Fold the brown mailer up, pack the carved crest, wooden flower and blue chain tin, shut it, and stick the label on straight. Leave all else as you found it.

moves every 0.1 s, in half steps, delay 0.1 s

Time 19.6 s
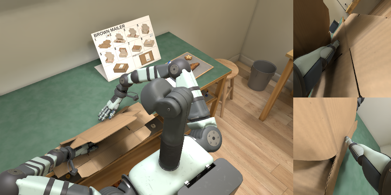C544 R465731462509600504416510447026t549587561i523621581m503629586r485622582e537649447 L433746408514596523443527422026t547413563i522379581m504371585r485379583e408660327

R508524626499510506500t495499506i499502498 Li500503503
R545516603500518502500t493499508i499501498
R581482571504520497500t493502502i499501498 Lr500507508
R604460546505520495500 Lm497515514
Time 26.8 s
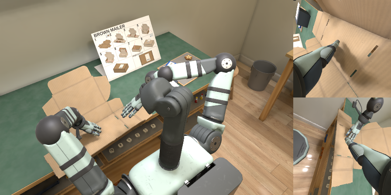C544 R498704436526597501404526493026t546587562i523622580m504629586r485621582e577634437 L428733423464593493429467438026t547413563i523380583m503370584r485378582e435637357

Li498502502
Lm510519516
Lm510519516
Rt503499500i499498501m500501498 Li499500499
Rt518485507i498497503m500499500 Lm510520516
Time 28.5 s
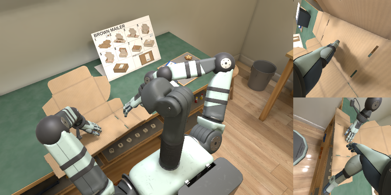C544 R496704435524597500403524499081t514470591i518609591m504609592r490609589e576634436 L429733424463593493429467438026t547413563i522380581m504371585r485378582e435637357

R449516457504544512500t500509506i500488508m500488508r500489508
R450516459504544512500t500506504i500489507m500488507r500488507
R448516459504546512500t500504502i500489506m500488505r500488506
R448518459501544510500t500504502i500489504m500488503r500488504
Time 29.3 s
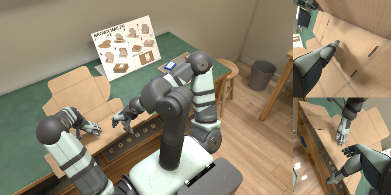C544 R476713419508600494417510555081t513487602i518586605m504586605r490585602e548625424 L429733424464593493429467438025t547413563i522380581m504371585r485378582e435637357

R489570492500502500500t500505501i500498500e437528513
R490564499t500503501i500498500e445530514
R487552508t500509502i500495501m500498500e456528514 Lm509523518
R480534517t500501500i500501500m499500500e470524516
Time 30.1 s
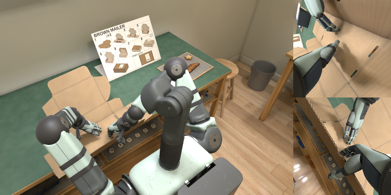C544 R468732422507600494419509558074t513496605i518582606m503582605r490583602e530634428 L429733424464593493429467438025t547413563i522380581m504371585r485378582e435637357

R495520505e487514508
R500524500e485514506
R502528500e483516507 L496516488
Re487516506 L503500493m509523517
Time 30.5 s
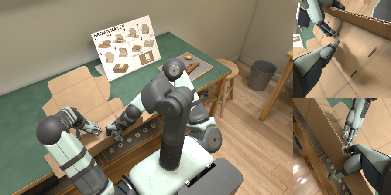C544 R466734424505600495419507558074t513496605i518583606m504581604r490583602e528636429 L429733423463593493429467438025t547413563i522380581m504371586r485378582e435637357

R504526497497500494500m500503502 L506480499
Rt500500499i500501499m500504502 L491464481m507520514
Rm500505502 L470454458495500505500m503509506
Ri500502499m500506502 L449458439498498502500m496486491
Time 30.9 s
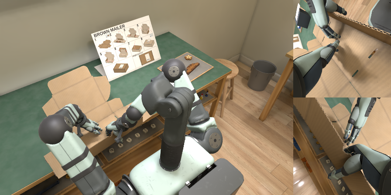C544 R465734424502600497419504558072t513496605i517581606m503580604r490583602e528636429 L429728422462592490429464439015t547413563i522380581m512391601r485378582e438634356

Ri500503499m500507502 L433472427500494500500m494480485e478484428
Rm500508502 L422486418502492498500m493483486
Ri500501500 L417496415503490495500m495491491
Rt500500501m501510503 L415498415503490495500m497496495
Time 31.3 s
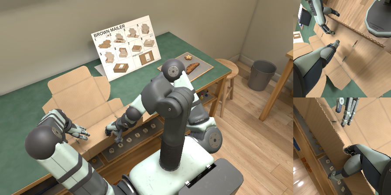C544 R465734424503600498419504559073t513496604i518584605m503579604r490583602e528636429 L416721407462592489432464436023t547413563i522380581m507376590r485378582e434631341

Ri500499501 L414500421505492495500
Rm501511503 L405506441507494493500m499499499
Rm501512502 L396514466511494490500
Rt500501500m501512502 L389524500518496487500
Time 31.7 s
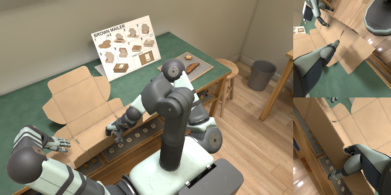C544 R465734424502600498419503559074t513495604i517584605m503580605r490583602e528636429 L398721390467594492434471431025t547413563i522380581m504372586r485378582e428633327

Rm501513501 L391532528524500484500
L403544554532500483500
Rm501514501 L421550572538500484500
Rm501515501 L458546575533498487500
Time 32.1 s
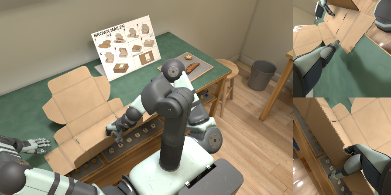C544 R465734424503600498419503559073t513496605i517583606m503580605r490583602e528636429 L376728395478597508433491427025t547413563i522380581m504371586r485378582e413650328

Rm501516501 L494538570523498491500
Rm501517500 L529524564514500496500
L548518552
Rm501518500 L537510531
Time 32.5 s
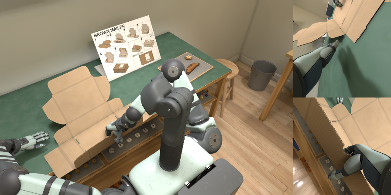C544 R465734424503600498419503559073t513496604i517583606m503580605r490583602e528636429 L373736409484596525433508426025t547413563i522380581m504371586r485378582e407665333

L514504512
hold
Rm501518499
hold
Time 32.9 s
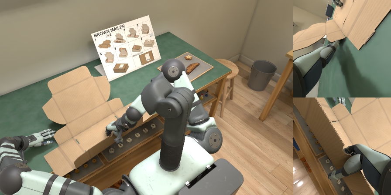C544 R465734424503600498419503559074t513496604i517583606m503580605r490583602e528636429 L377737413484595526433509426025t547413563i522380581m504371586r485378582e407664335

Rm502519499
hold
L499502504
hold
Rm501519499
hold
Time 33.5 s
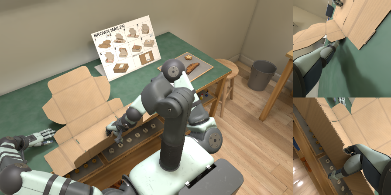C544 R465734424503600498419503559074t513496604i517583606m503581605r490583602e528636429 L377737413484595526433509426025t547413563i522380581m504371586r485378582e407665335

Rt499500500m501520498
L514496484496500503500
L542488454493500505500e514452445
L566468440487498510500e529426437
L576446449476496518500i500500501e551404458
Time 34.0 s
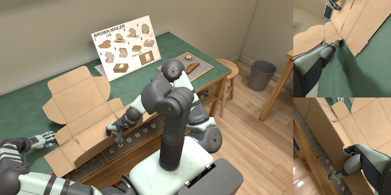C544 R465734424503600498419503559074t512495604i517583606m503581605r490583602e528636429 L383735407482596523433505426025t547413563i522380581m504371586r485378582e408660330

L578438469469492523500i501500501e569396490
Rm502520499 L587442486467488525500i501499500e578400511
Rt501500501 L589456501469486525500i501501501
L585468518471484526500i501499498
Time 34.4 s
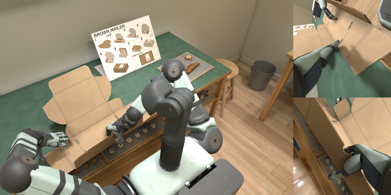C544 R466734424503600498419504559075t512496604i517583606m503582604r490583602e528636429 L400723400465594501440478423025t547413563i522380583m503372586r485378582e422639326

L575484532473482526500i500500499
L561496542477482523500i500501500m501498498
L544508540484486518500i500498497
L525512533492492511500
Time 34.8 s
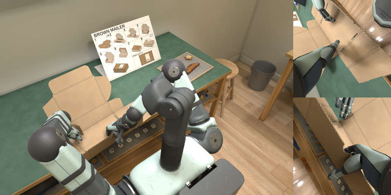C544 R466734424503600498419503559075t513495605i517583606m504583605r490583602e528636429 L415719405450584479457455422023t547413563i522383586m503372586r485378582e438627340

Rm501519499 L501506508496496503500
Rt500501500 L478490477497498494500
Rt500501499 L456486462497498490500
R500526500 L441492468496498488500
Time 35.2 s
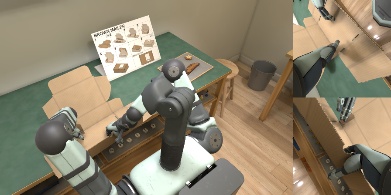C544 R466734424503600498419503559074t513496605i517583606m504582605r490583602e528636429 L414718404450583475459452422024t547413563i522382585m504371585r485378582e442626344

L448498461494498489500
L470500432490498487500
Rt499499500m501519498 L485500407488500486500
Rm501520498 L488500401486502484500m500501500e491498437
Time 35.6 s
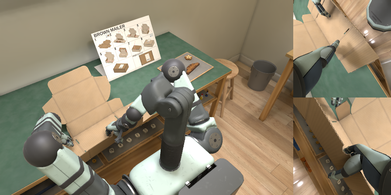C544 R466734424503600498419503559074t513496604i517583606m504582605r490583602e528636429 L406718392458585470456452424024t547413563i522382585m504371585r485378582e437627336

L484502405485502482500
L485504409487504482500
L493506426492504485500
L505506453495502491500m500500501e511494476
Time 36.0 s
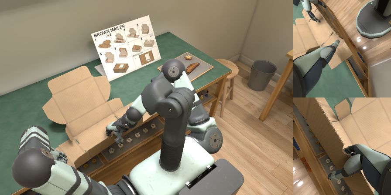C544 R466734424503600498419503559075t512495604i517583606m503582605r490583602e528636429 L404718371467588464448452429024t547413563i522382585m504372585r485378582e436627324

L514506472e552470527
L517504477498500498500i500501500e581458561
L519500477i500498497m499500500e573468556
L519500475500500498500e552482539
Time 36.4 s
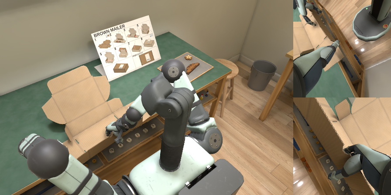C544 R465734424503600498419503559076t512495604i517583606m504584605r490583602e528636429 L407718363470588463446452431023t547413563i522383586m504372586r485378582e445622327

L526504468m500500499e557484542
L547506459502500498500e572486554
Rm501517499 L565508473e577492556
Rt500501501m501516499 L569508504e568498551
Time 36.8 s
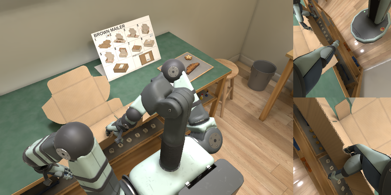C544 R466734424503600498419503559076t512495604i517583606m503584605r490583602e528636429 L416719355470588464446453430024t547413563i522382585m504372586r485378582e459618336

L567510531500500498500m500500501e559504546
L567512543e559508546
Rm501515500 L552510539m500500501e548510536
Rm500508501r500499500 L523506521
